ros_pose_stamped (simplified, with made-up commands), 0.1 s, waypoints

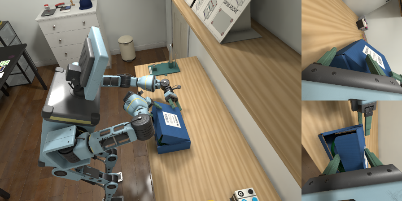R 491 69 158, 67 1 -74, 74 -1 67, 76. L 649 124 92, 20 -93 -30, -56 -36 74, 91. Base. Camera 412 -797 1116, 5 71 -70, 98 -16 -9
right_pose: {position: {x: 0.4914, y: 0.0688, z: 0.1578}, orientation: {x: 0.662, y: 0.658, z: 0.257, w: 0.249}}
right_gripper: {position: 0.0760}
left_pose: {position: {x: 0.6486, y: 0.1236, z: 0.0922}, orientation: {x: 0.784, y: -0.186, z: 0.255, w: 0.534}}
left_gripper: {position: 0.0906}
base: {forward: 0.0000, left: 0.0000, turn_left: 0.000}

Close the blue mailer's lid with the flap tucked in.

right_pose: {position: {x: 0.5133, y: 0.0688, z: 0.1256}, orientation: {x: 0.684, y: 0.679, z: 0.192, w: 0.185}}
right_gripper: {position: 0.0758}
left_pose: {position: {x: 0.6477, y: 0.1228, z: 0.0906}, orientation: {x: 0.785, y: -0.185, z: 0.251, w: 0.536}}
left_gripper: {position: 0.0905}
base: {forward: -0.0002, left: -0.0004, turn_left: 0.000}
